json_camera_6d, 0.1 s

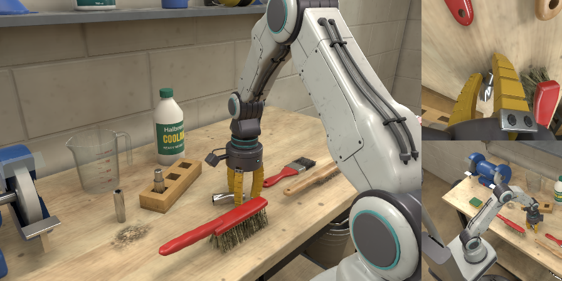R 80 145 845, 1 92 40, 64 30 -71, 39. Camera 480, -1 -92 -40
{"arm": {"position": [0.080, 0.145, 0.845], "rotation": [0.771, -0.258, 0.582, 0.637, 0.301, -0.710], "gripper": 0.039}}

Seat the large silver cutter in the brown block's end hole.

{"arm": {"position": [0.080, 0.145, 0.845], "rotation": [0.771, -0.258, 0.582, 0.637, 0.301, -0.710], "gripper": 0.012}}
